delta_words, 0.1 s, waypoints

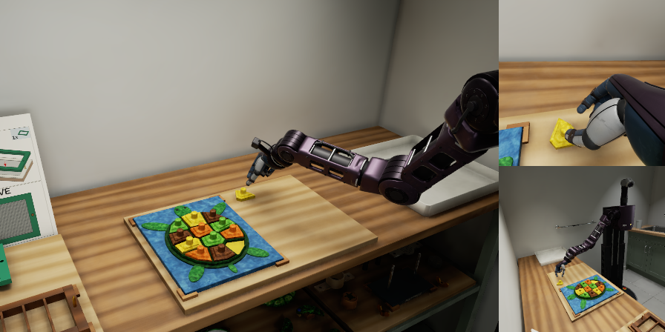R 28 602 1130, -52 86 3, 5 0 100, 15, tips 13 20 105, 13 59 105, 5 36 62, -8 34 55, -18 33 50. Base. Camera 679, 2 45 89, 100 -4 0

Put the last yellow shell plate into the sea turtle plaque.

R right 5 away 3 ccw 7 open 1t500500500i500500500m500500500r500500499l501500499 B500500500
